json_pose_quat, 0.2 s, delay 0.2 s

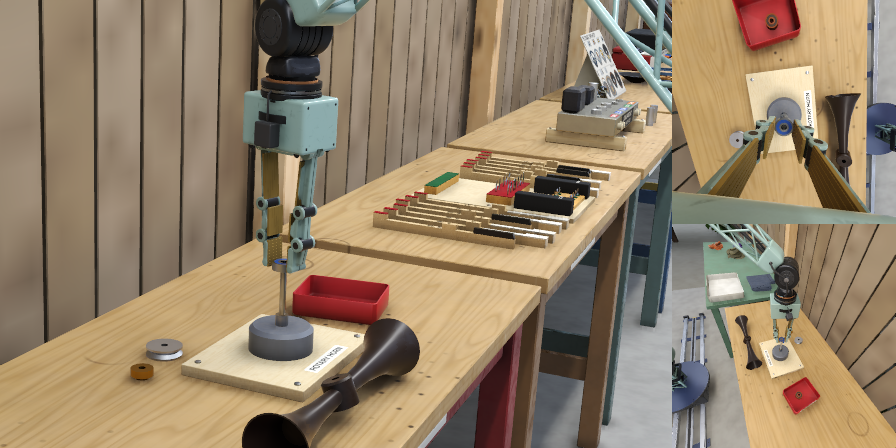R 826 -392 1034, 0 0 -100, -96 27 0, 34. Camera 145 1085 1514, 36 -90 -26, -92 -39 5
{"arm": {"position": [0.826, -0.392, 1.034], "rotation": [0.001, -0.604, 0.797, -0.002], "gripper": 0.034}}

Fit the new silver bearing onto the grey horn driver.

{"arm": {"position": [0.826, -0.393, 1.011], "rotation": [0.000, -0.604, 0.797, 0.000], "gripper": 0.046}}
